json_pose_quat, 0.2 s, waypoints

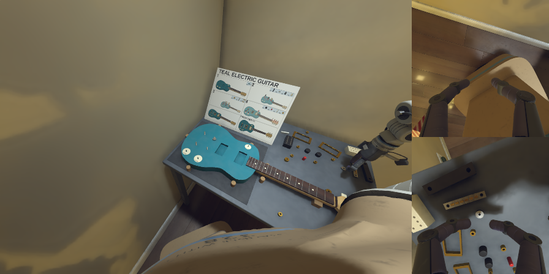R 164 -737 797, 0 0 -100, -33 95 0, 30, tips 0 -24 130, 0 23 131. L 50 330 431, 0 0 -100, 84 -54 0, 40, tips 0 28 146, 0 -28 147. Base. Head -20 49. Camera 94 -29 1343, 62 -23 -75, -34 -94 0
{"right": {"position": [0.164, -0.737, 0.797], "rotation": [0.003, -0.165, 0.986, 0.001], "gripper": 0.030, "thumb": [0.000, -0.024, 0.130], "index": [0.000, 0.023, 0.131]}, "left": {"position": [0.050, 0.330, 0.431], "rotation": [0.001, 0.878, 0.479, 0.000], "gripper": 0.040, "thumb": [0.000, 0.028, 0.146], "index": [0.000, -0.028, 0.147]}, "base": [0.000, 0.000, 0.000], "head": [-0.351, 0.849]}

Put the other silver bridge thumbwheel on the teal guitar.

{"right": {"position": [0.164, -0.736, 0.797]}, "left": {"index": [0.000, -0.028, 0.146]}}
